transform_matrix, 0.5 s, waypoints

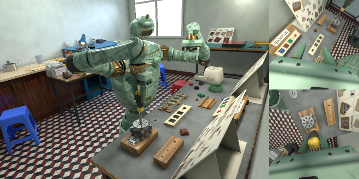R 469 -370 262, 0 -2 -100, 100 5 0, 32. L 436 92 326, 33 -58 -75, -87 -49 0, 56. Base. Camera 954 -807 581, -70 60 -39, 67 73 -8
right matrix: -0.049 0.999 -0.001 0.469 0.999 0.049 -0.017 -0.370 -0.017 -0.002 -1.000 0.262; gripper: 0.032
left matrix: 0.369 -0.869 0.329 0.436 -0.651 -0.494 -0.577 0.092 0.664 -0.002 -0.748 0.326; gripper: 0.056
base: 0.000 0.000 0.000

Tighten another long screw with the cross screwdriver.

right matrix: 0.304 0.953 0.001 0.469 0.952 -0.304 -0.019 -0.370 -0.018 0.006 -1.000 0.254; gripper: 0.022
left matrix: 0.369 -0.869 0.329 0.436 -0.650 -0.494 -0.577 0.092 0.664 -0.001 -0.748 0.326
